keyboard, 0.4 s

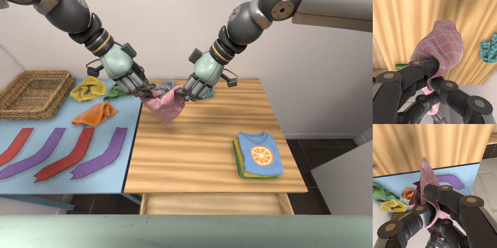R -2 335 355, -55 84 -2, -4 -4 -100, 0, tips 0 -5 145, 23 -4 145, 0 10 149, -23 -5 145. L -126 319 365, 44 89 8, -2 -8 100, 0, tips 0 4 144, 23 -4 145, 0 -14 148, -23 3 145. Base. Head 0 54. Camera 1447, 0 82 58, 100 0 0

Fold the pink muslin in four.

R> d6 r28 w5 i4 l10 L> a2 f15 w1 k1 l5 x1
